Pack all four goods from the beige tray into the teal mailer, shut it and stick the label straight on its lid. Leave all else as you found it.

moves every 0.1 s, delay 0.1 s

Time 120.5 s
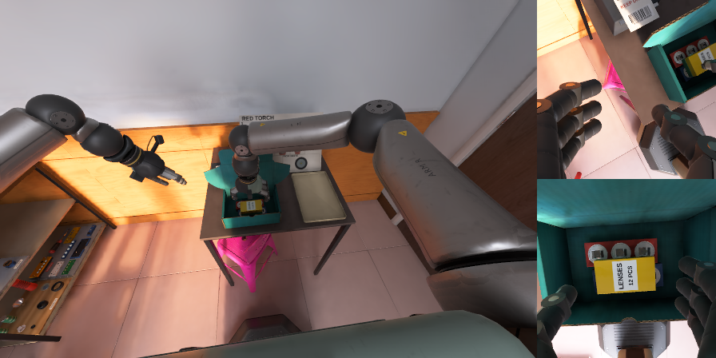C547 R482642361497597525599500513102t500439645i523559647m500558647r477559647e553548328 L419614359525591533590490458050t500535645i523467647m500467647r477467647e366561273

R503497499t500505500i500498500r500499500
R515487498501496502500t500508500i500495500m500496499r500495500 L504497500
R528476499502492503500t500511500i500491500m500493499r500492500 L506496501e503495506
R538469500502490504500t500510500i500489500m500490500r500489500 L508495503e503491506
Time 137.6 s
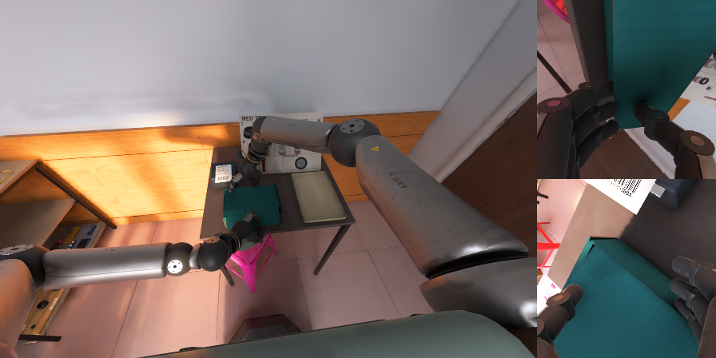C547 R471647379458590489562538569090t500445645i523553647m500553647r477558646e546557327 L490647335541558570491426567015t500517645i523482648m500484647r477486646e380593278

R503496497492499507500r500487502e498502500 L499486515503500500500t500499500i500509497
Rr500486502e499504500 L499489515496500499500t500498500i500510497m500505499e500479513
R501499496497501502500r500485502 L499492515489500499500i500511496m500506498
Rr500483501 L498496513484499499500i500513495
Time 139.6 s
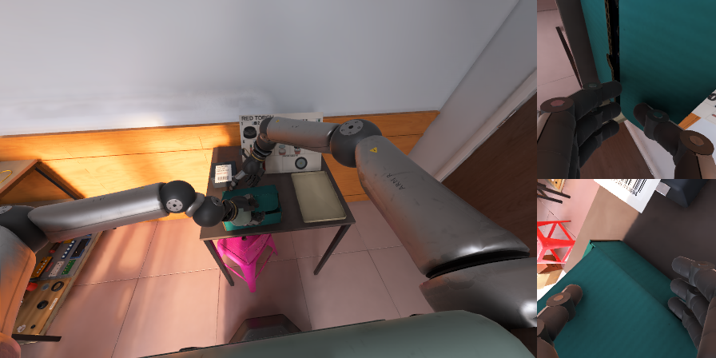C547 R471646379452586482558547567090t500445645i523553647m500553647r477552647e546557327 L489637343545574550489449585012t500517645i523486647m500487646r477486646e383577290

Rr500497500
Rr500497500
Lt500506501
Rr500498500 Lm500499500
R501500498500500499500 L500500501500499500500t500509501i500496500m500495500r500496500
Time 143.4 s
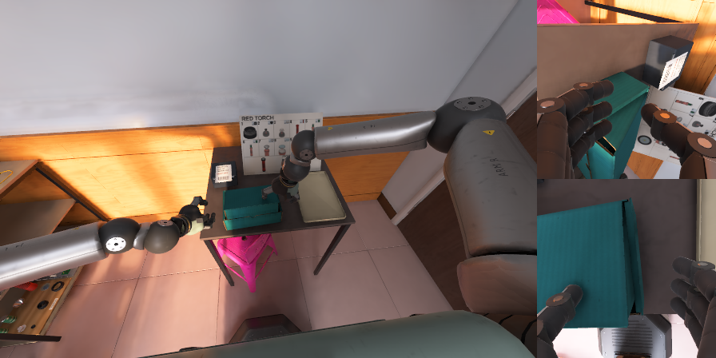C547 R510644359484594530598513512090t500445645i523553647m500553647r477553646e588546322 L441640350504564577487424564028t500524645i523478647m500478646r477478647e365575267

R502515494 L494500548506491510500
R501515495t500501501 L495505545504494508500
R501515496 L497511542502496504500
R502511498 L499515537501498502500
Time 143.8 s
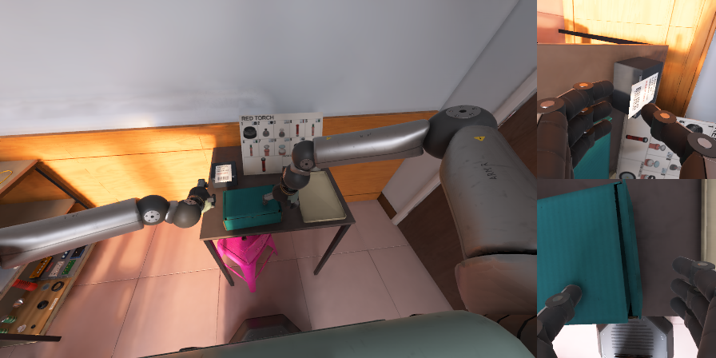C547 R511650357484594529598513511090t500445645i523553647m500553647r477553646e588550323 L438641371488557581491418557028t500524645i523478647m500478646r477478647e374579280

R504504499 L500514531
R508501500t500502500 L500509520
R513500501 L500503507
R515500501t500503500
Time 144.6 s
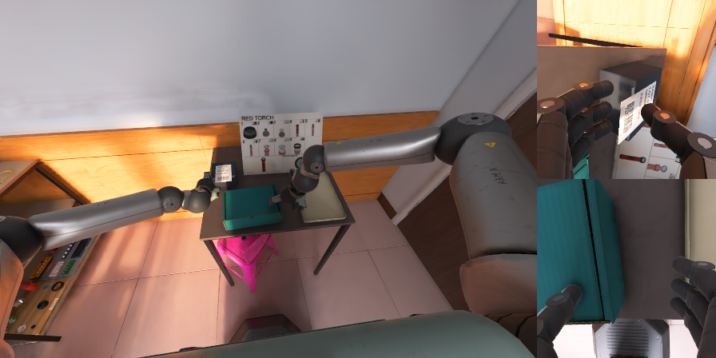C547 R519652359483594529598514512090t500445645i523553647m500553647r477553646e596550319 L437646382486557581491418556028t500524645i523478647m500478646r477478647e379580285

hold
hold
Rt500503501
R501499499i500499500m500499500r500499500
R500491501t500505500i500496500m500496500r500495500e497493501 L503505493
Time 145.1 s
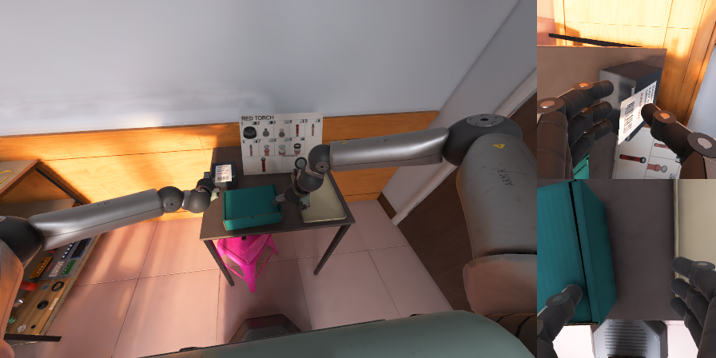C547 R521652359483594529598514512090t500445645i523553647m500553647r477553646e597550319 L437646382486557581491418556028t500524645i523478647m500478646r477478647e379580285

R499479504t500508500i500492500m500492500r500492500e496486501 L507512486
R498471506t500510500i500490500m500490500r500489500e497484500 L511513485
R498470506t500509500i500488500m500488500r500489500e498484499 L514509489
R499479503t500507500i500488500m500488500r500488500 L515505496
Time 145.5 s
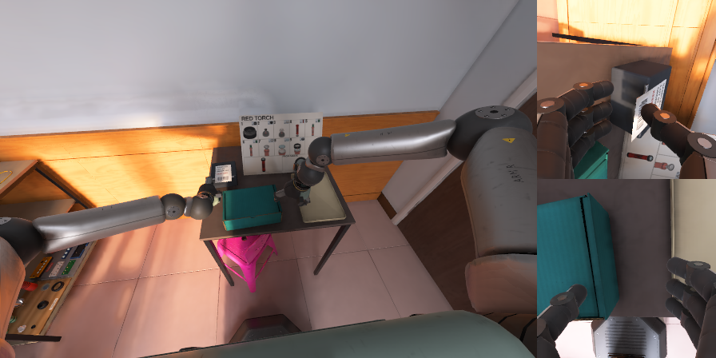C547 R521644361484594529598513512074t500453645i523545647m500545647r477545646e597544318 L441651378486557581491418556028t500524645i523478647m500478646r477478647e380582285

R500491501t500506500i500488500m500488500r500488500 L516502500
R500498500t500506500i500495500m500495500r500494500 L517500502
Rt500507500i500495500m500495500r500495500 L518500502
Rt500509500i500496500m500496500r500496500 L516500502r500499500
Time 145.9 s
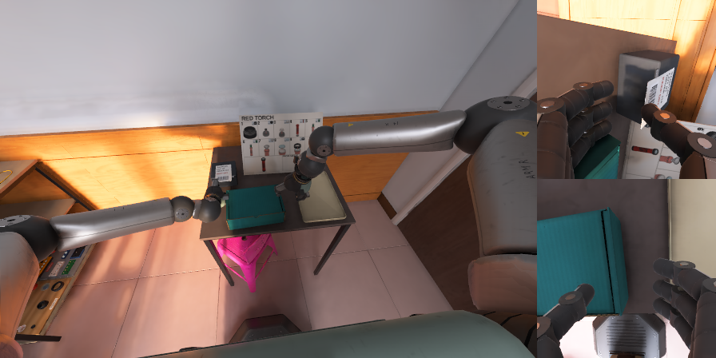C547 R520640362484594529598513512057t500459645i523534647m500534647r477534646e597542318 L447652378486557581491418556028t500524645i523478647m500478646r477478647e385584288

Rt500502500i500498500m500498500r500498500 L514499501
Rt500501500 L507498502
Rt500502500i500499500m500499500r500499500 L500497505
Rt500502499 L493496508
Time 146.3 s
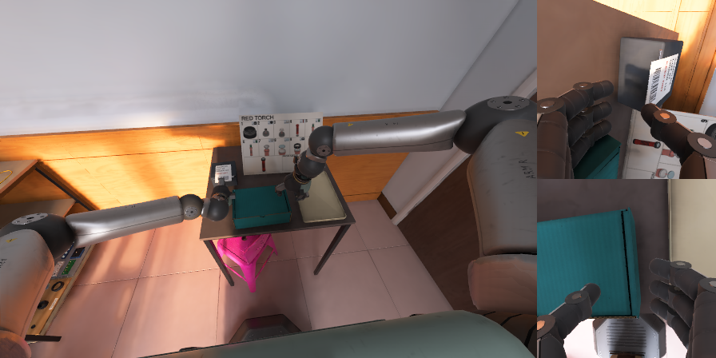C547 R520640362484594529598513512050t500464645i523531647m500531647r477531647e597542318 L452652379486557581491418556028t500524645i523478647m500478646r477478647e387585290

Rt500507499i500497500m500497500r500497500 L490494511
Rt500502500i500499500m500499500r500499500 L492495509
Rt500502500i500499500m500499500r500499500
Ri500501500m500501500
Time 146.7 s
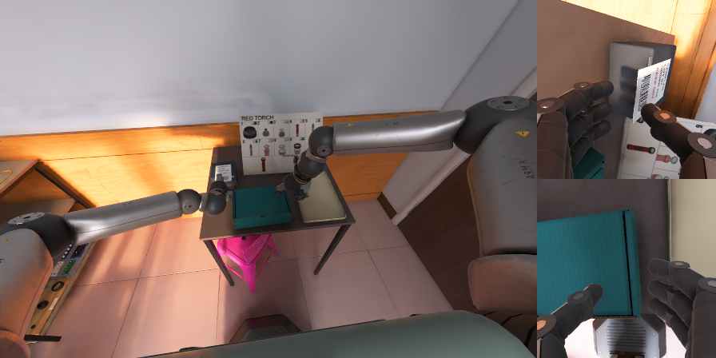C547 R520640362484594529598513512044t500468645i523529647m500529647r477530647e597542318 L449650383486557581491418556028t500524645i523478647m500478646r477478647e387585290

hold
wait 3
L499498499
hold
hold
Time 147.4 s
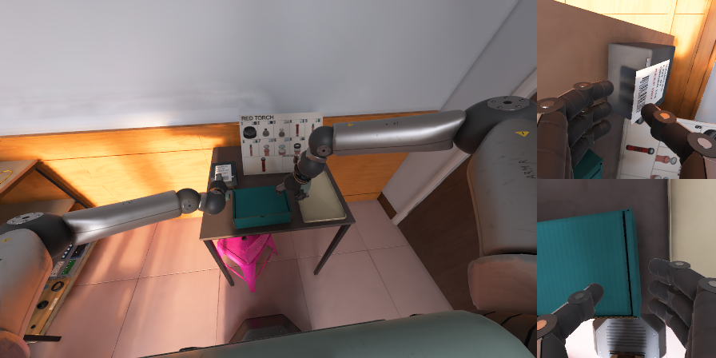C547 R520640362484594529598513512045t500468645i523530647m500530647r477529647e597542318 L448650383486557581491418556028t500524645i523478647m500478646r477478647e386585290

hold
L500501508
L499503517
L499503519
L498503516
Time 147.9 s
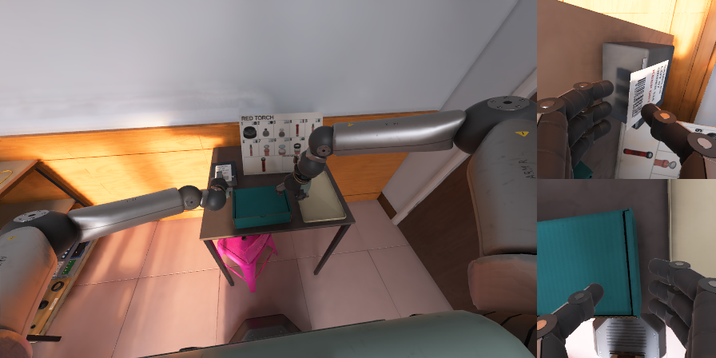C547 R520640362484594529598513512045t500468645i523530647m500530647r477529647e597542318 L448651389486557581491418556028t500524645i523478647m500478646r477478647e389585292

L498502513
L498502509
L499501504
hold
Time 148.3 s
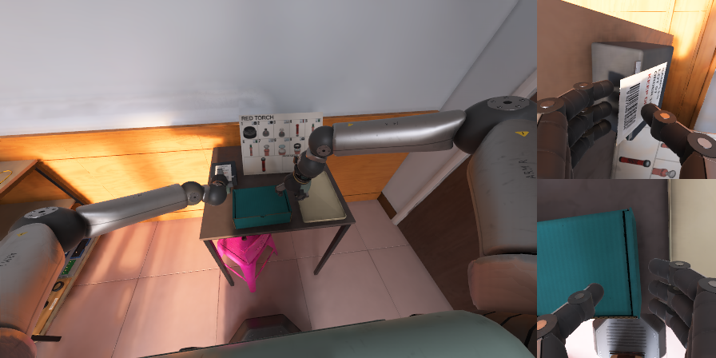C547 R520640362484594529598513512045t500468645i523530647m500530647r477530647e597542318 L447653393486557581491418556028t500524645i523478647m500478646r477478647e391585293

hold
L500499499
Lt500490500i500509500m500509500r500510500
Lt500477494i500510499m500516495
Lt500477494i500509500m500516495r500510500
Lm500516494
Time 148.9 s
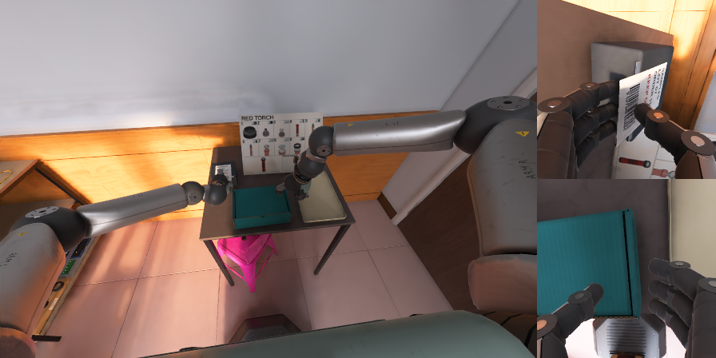C547 R520640362484594529598513512045t500468645i523530647m500530647r477529647e597542318 L447653393486557581491418556001t500509643i523487647m500490643r477486647e391585293

Lt500488496i500502500m500514495
Lt500483492m500515494
Lt500482492m500515493
Lm500515492
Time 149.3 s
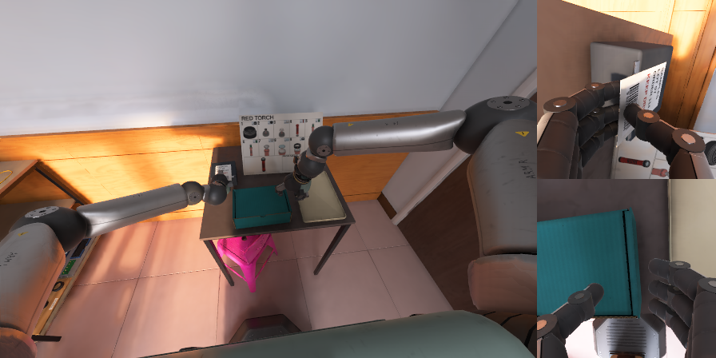C547 R520640362484594529598513512045t500468645i523530647m500530647r477529647e597542318 L447652394486557581491418556000t500505642i523488647m500490644r477489647e391585294

Lt500485493
Lt500487493m500517491
hold
hold
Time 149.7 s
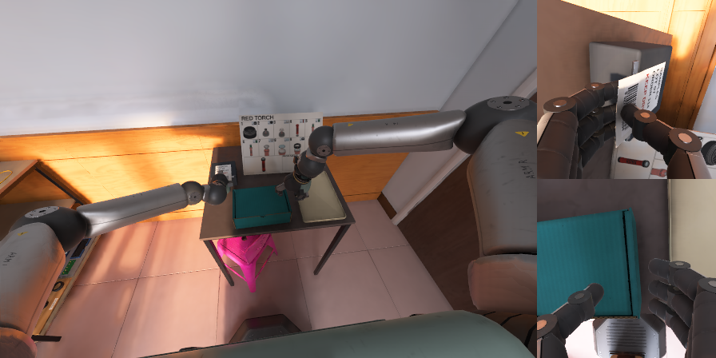C547 R520640362484594529598513512045t500468645i523530647m500530647r477529647e597542318 L447652394486557581491417556000t500503642i523488647m500489644r477489647e391585294

R494498505497510501500 L500495499
R488497511495520501500 L500488500
R485497514494524501500 L499484502
R486497514494525501500 L499482503
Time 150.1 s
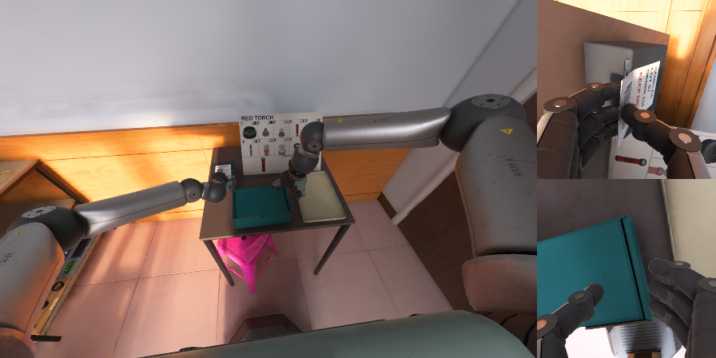C547 R516639366489596527598515488045t500468645i523530647m500530647r477529647e589543321 L447649394486557581491418556000t500503642i523488647m500490644r477489647e390584293

R487496513494525501500 L499479504
R487496513494524501500 L499477505
R486497514494524501500 L499473506
R486497514494524501500 L501472504
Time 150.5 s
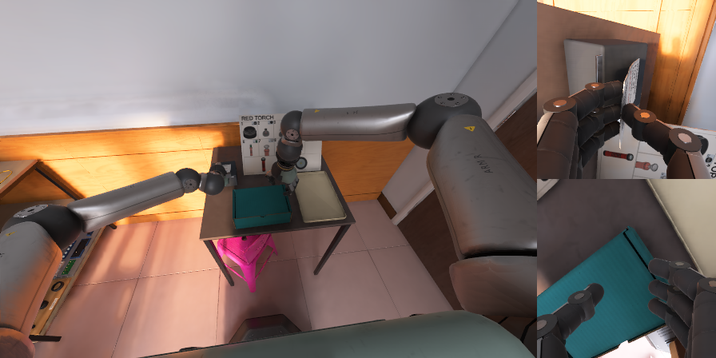C547 R511638372496598520587514452045t500468645i523530647m500530647r477529647e576544326 L447639397486557581491418556000t500503642i523488647m500490644r477489647e390582294

R486497513494524501500e465502506 L511476493
R487497513495523501500e463496504 L524482481
R487497513495524501500e460493502 L534489471501501500500
R487496514495524502500e462496500 L537497466
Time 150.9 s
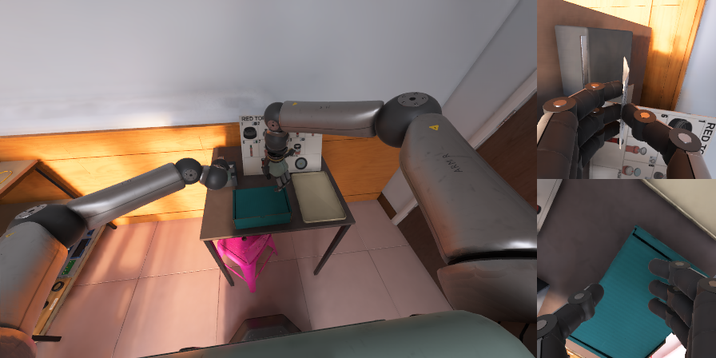C547 R505638378500599512564509424045t500468645i523530647m500530647r477529647e561543327 L455632390487557581491418556000t500503642i523488647m500490644r477489647e392585294

R487496514494524502500 L538500465e520522503
R487497514494524501500 L540501465500501501500e525526503
R487498514494524501500e450511495 L541500464501501501500e528532497
R489499512495522501500e450511492 L538501465e529538492
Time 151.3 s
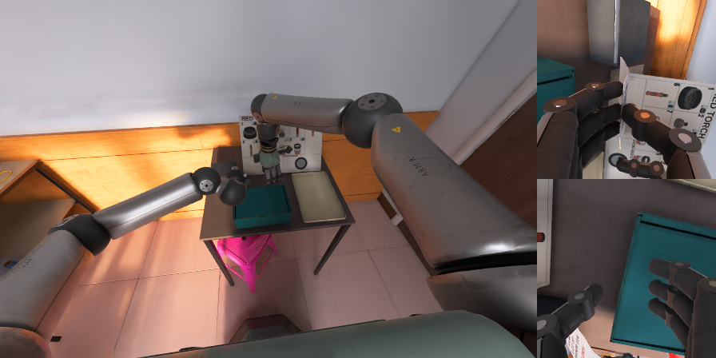C547 R499637385501600502532502405045t500468645i523530647m500530647r477530647e544545326 L472632375488556582492417555000t500503642i523488647m500490644r477489647e402597293

R492496508498514501500e465507493 L539500464e532538490
Re485503496 L538500464501501500500e532531491
L537500466e529523494
L533499471
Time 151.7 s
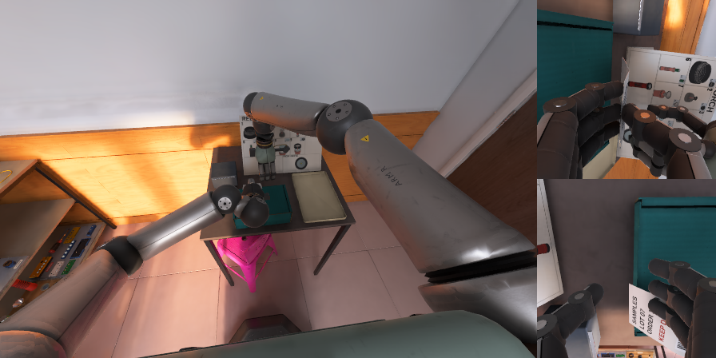C547 R497636387500600500520500402045t500468645i523530647m500530647r477529647e536546325 L488633360489555582493417555000t500503642i523488647m500490644r477489647e415612289

L520500482
hold
hold
L499499500500501500500
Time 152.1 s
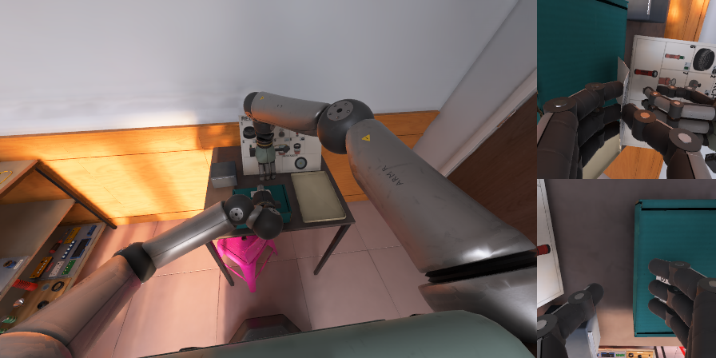C547 R497636387500600500521500402045t500468645i523530647m500530647r477529647e536546325 L492633356488555582493417555000t500503642i523488647m500490644r477489647e419615288

L501499499
hold
hold
hold
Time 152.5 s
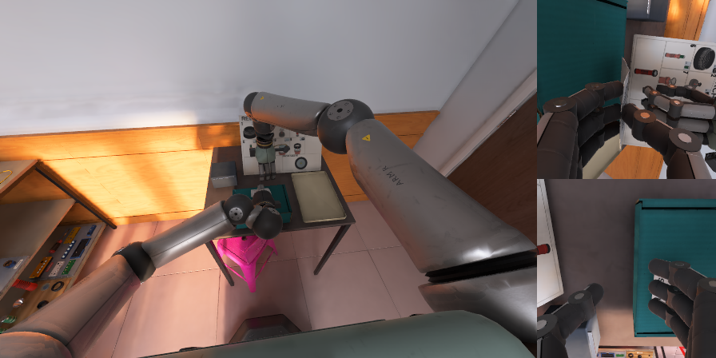C547 R497636387500600500521500402045t500468645i523530647m500530647r477529647e536546325 L493633356489555583493417555000t500503642i523488647m500490644r477489647e419615288

R501499497
R502498497
R502498497
hold
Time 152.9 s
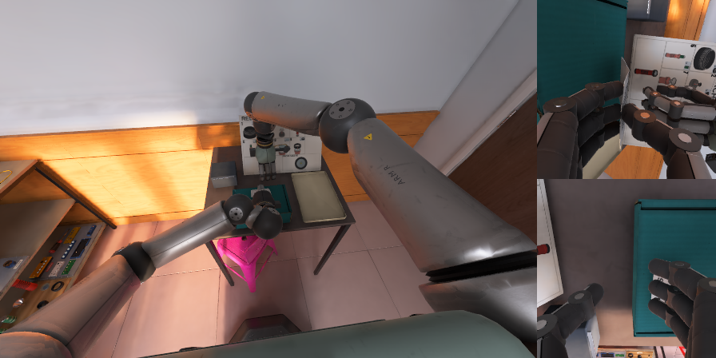C547 R497635387500600500521500402045t500468645i523530647m500530647r477529647e537546325 L493633356489555582493417555000t500503642i523488647m500490644r477489647e419615288

hold
hold
L500505499
R500500497 L500511498
R496505494 L500512497499500500500
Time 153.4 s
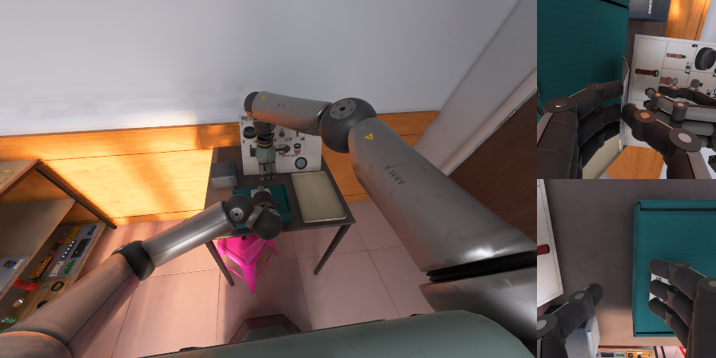C547 R497636387500600500521500402045t500468645i523530647m500530647r477529647e537546325 L493635356489555583493417555000t500503642i523488647m500490644r477489647e418613289

R491511491 L500511497498500499500
R488513488 L500511496497500499500
R488513488 L500510496497500500500
R490513489 L501511496497500500500
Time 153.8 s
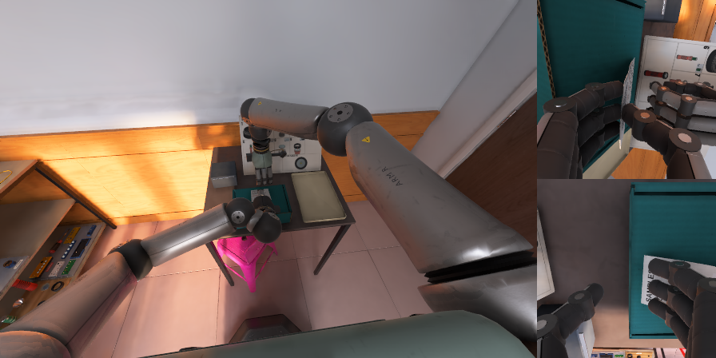C547 R492641383500600500521500402045t500468645i523530647m500530647r477529647e536548325 L493641355489558580493419558000t500503642i523488647m500490644r477489647e418614288

R491514490 L501510498497500499500
R494513493 L501505499
R498512495 L500501499499500500500
R501511496
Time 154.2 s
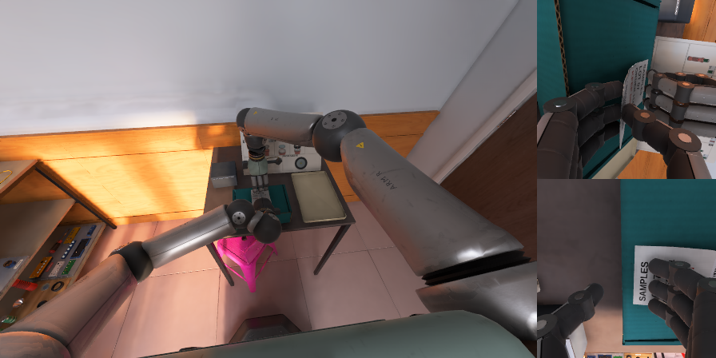C547 R489647381500600500521500402045t500468645i523530647m500530647r477529647e535552325 L493644354490561579492421560000t500503642i523488647m500490644r477489647e418614288

R501511496
R501507497
Rr500501500
hold
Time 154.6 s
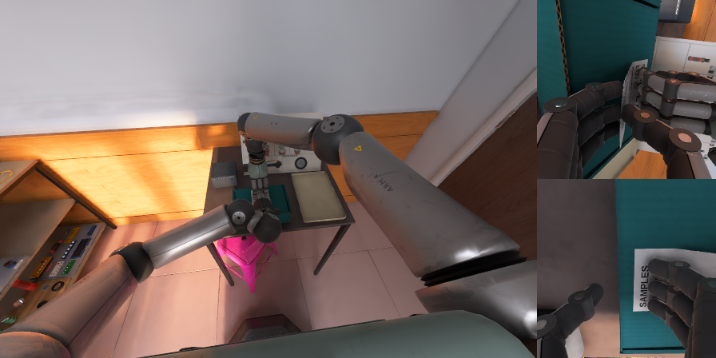C547 R489649381500600500521500402044t500468645i523530646m500529646r477529646e535553326 L493644354490561579492421560000t500503642i523488647m500490644r477489647e418614288

hold
Rr500502501 Lt500518502i500495500m500491499r500495500
Lt500517501m500492498
Rm500501501 Lt500515500
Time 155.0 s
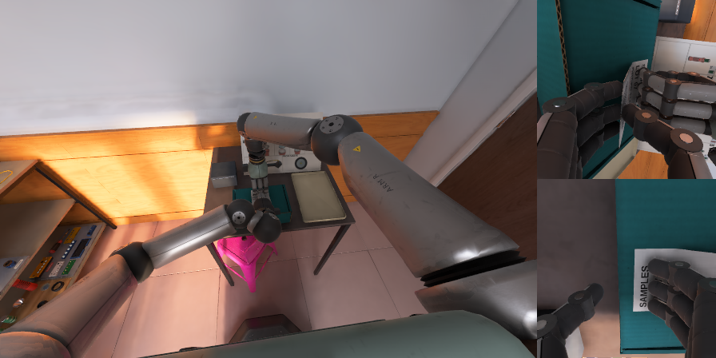C547 R489649380500600500521500402044t500468645i523530646m500530646r477529646e534553325 L493644355490561579492421561007t500511643i523486647m500486643r477486647e418614288

Ri500501501 Lt500519501m500492498
Rr500503501 Lt500517501m500494499
Lt500512502m500497500
Lm500502501
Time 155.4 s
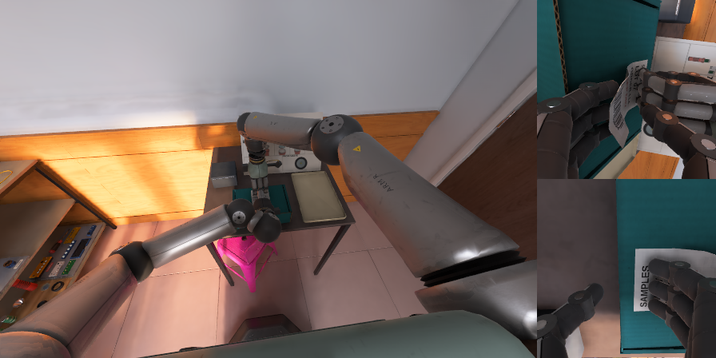C547 R489649380500600500521500402045t500468645i523530646m500530646r477529646e534553325 L493644355490561579492421560033t500529644i523484647m500478642r477484647e418614288

Lt500502501m500508502
hold
Lm500508502
Ri500501501r500503501 Lm500508500
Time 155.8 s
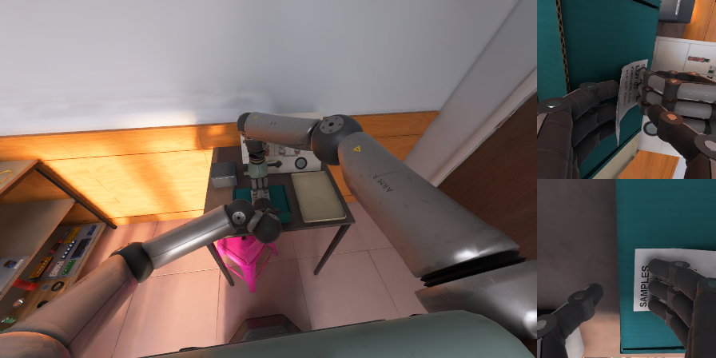C547 R489649381500600500520500402045t500468645i523530646m500530646r477529646e534553326 L493643354490561579492421560028t500531645i523484647m500485645r477484647e418614288

Rm500501501 Lm500506499
Lm500502497
Lm500492498
Rr500503501 Lm500492498
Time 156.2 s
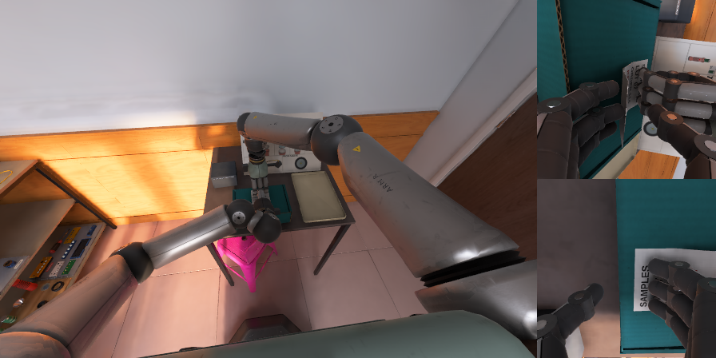C547 R489649381500600500520500402045t500468645i523530647m500530647r477530647e534553325 L493644354490561579492421561024t500531645i523484647m500489643r477484647e418614288

L501499498m500492498
L501499496m500491499
L501498495m500494500
L501498494m500499501
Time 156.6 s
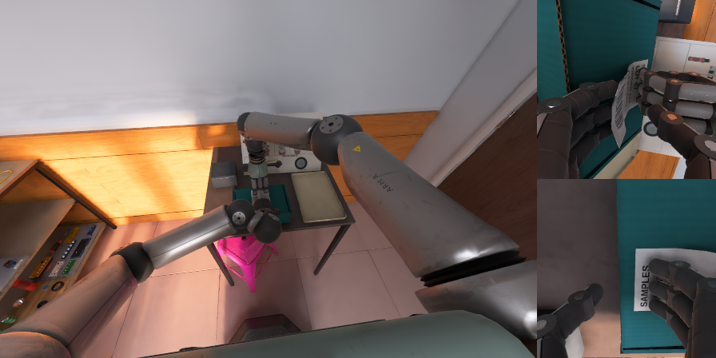C547 R489649380500600499520499402045t500468645i523531647m500531647r477531647e534553325 L493644354490561579492421560035t500531645i523484647m500478643r477484647e418615287

Lm500506501
L501498495m500510501
Lm500510500
L501499497m500513497
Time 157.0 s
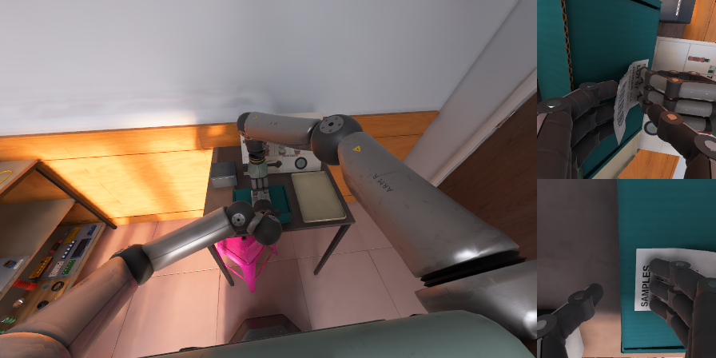C547 R489649380500600500520500402046t500468645i523531647m500531647r477531647e534553325 L493643353490561579492421560028t500531645i523484647m500485645r477484647e418616287

Ri500499500r500501500 L501499498m500510496
L501499498m500504496
Rm500499500 L501498497m500494498
L501498496m500492498
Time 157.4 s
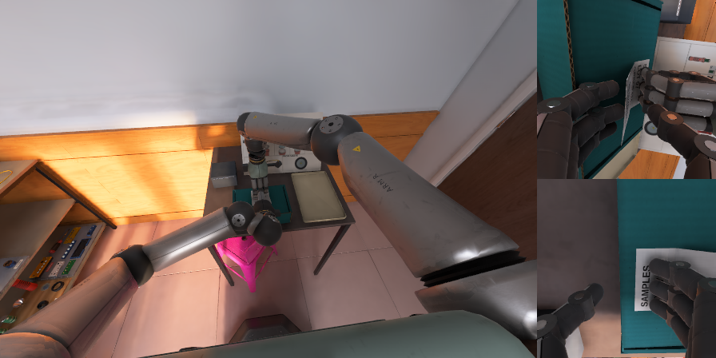C547 R489649380500600499520499402045t500468645i523531647m500531647r477531647e534553325 L493643352490561579492421561024t500531645i523484647m500489643r477484647e418616286

L502498494m500492498
L502497493m500492498
Ri500498500r500499500 Lm500496498
Rm500498500 L500499497t500501500m500501502
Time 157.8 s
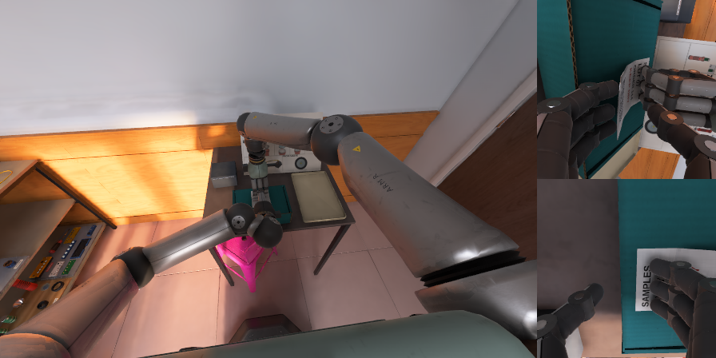C547 R489649380500600499520499402046t500468645i523531647m500531647r477531647e534553326 L493643351490561579492421561034t500531645i523484647m500479642r477484647e419617286

L500500500m500507502
Lt500502500m500508502
Rm500498500r500499500 Lm500505502
Ri500498500 Lm500502503
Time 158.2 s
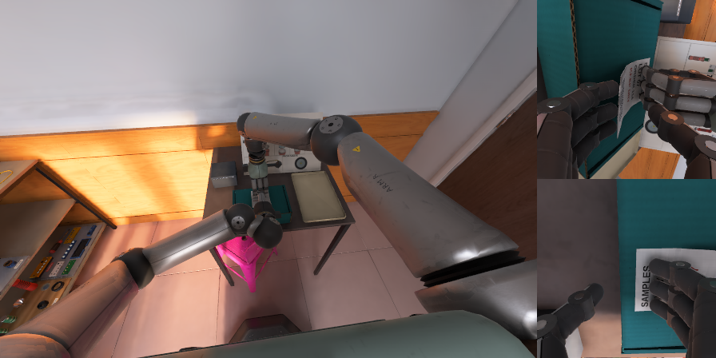C547 R489649380500600499521499402045t500468645i523531646m500531646r477531646e534554326 L493643351490561579492421561029t500532645i523484647m500485644r477484647e419617286

Lm500500502
Rr500498500 L501500500
hold
Ri500498501r500498501
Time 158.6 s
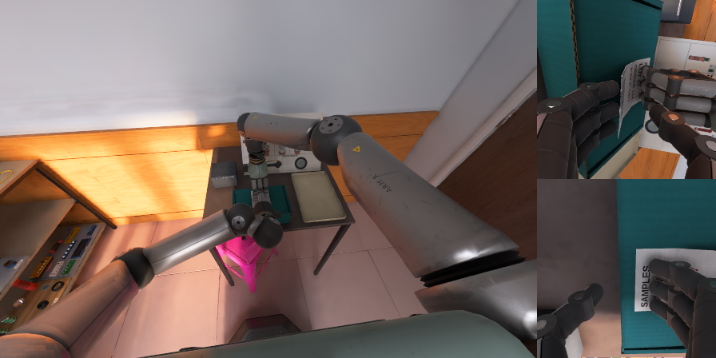C547 R489649380500600499521499402045t500468645i523530646m500530646r477531646e534554326 L493643351490561579492421560030t500532645i523484647m500485646r477484647e419617286

hold
hold
L501498494
Rm500501500r500498500 L502496487
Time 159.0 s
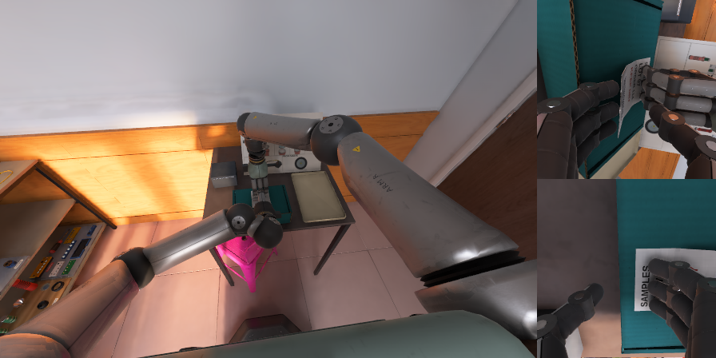C547 R489649380500600499521499402044t500468645i523530647m500529646r477531647e534554326 L493643350490561579492421561030t500533645i523484647m500485646r477484647e419618285

L502494479
R501503500 L499494475
R501499499 L485494475501500500500
R502494497502500500500i500498500 L468494478502500501500
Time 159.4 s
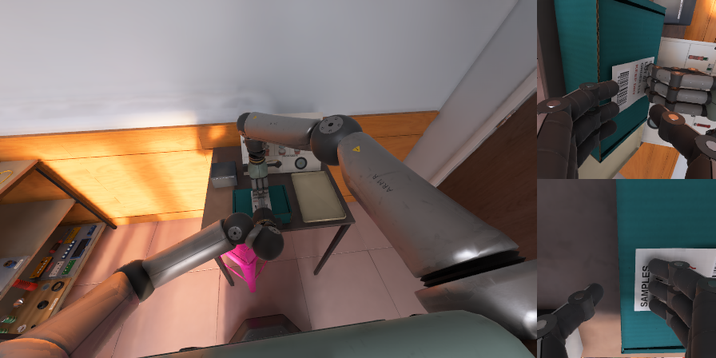C547 R489649380500600499521499402045t500468645i523529647m500530646r477530647e534553326 L491641341490561579492421560030t500533645i523484647m500485646r477484647e417623278

R503491489505500501500 L455495483504500501500
R503491479508500502500i500501500r500501500 L450495488504499501500
R504494476509500502500 L449495491504499501500
R503499477509500502500i500502500 L448496491504500501500
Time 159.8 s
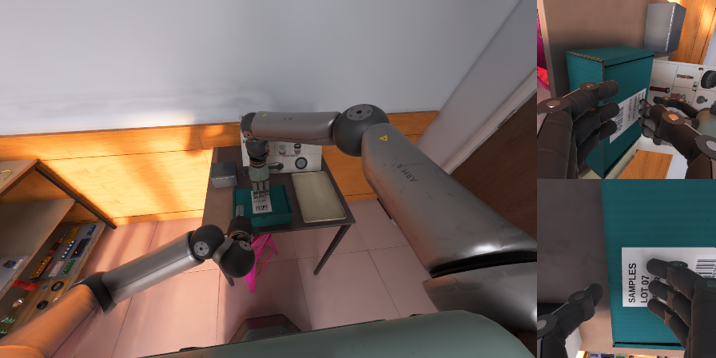C547 R491646373498600509520509402045t500468645i523529647m500530646r477529647e550548328 L470638335489556582493417556030t500533645i523484647m500485646r477484647e396617271

R502506485 L452497492503500501500
R501510493 L458498494502499500500
R500507498 L476499497501499500500
R501502499 L491500499
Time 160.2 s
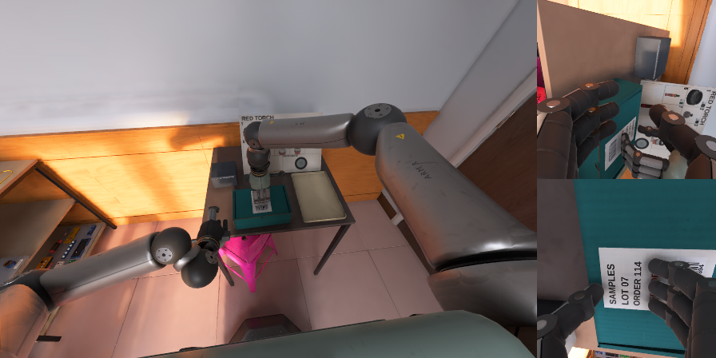C547 R491649370498599513520514403045t500468645i523530647m500530646r477529647e554550328 L454637333489552584493415552030t500533645i523484647m500485646r477484647e381603270

R501497499
R502492497e502494500
R502490489e506491500 Le502502500
R503493480e510494500
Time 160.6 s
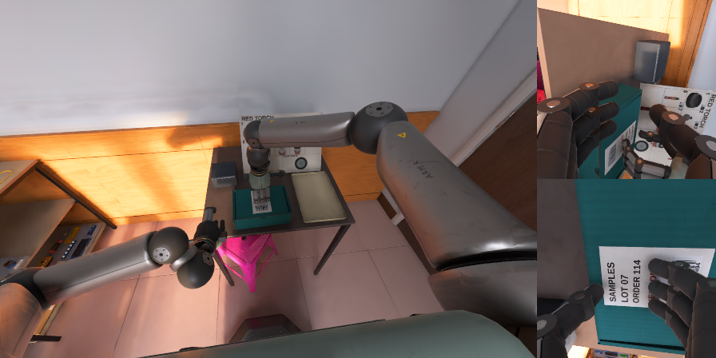C547 R491647368497599513520514403045t500468645i523530647m500530646r477530647e555548328 L453638333488553584493415552030t500533645i523484647m500485646r477484647e381603269

R504499477e510499500
R504503481
R502508488
R501510495
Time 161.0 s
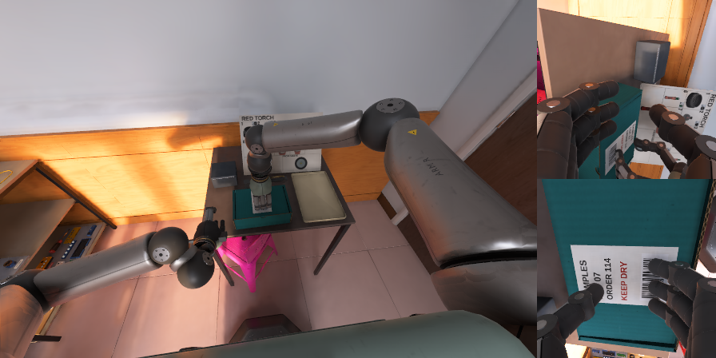C547 R492648361498599513520514403045t500468645i523530647m500530646r477530647e558548328 L453638333488553584493415552030t500533645i523484647m500485646r477484647e381604269

R501507499
R501502499
hold
hold
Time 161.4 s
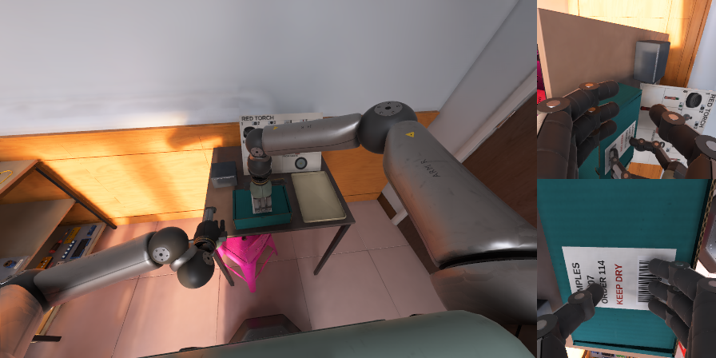C547 R492649361498599513520513403045t500468645i523530647m500530646r477529646e558548328 L453638333488553584493415552030t500533645i523484647m500485646r477484647e381604269

hold
Rr500501500
L502498499
hold
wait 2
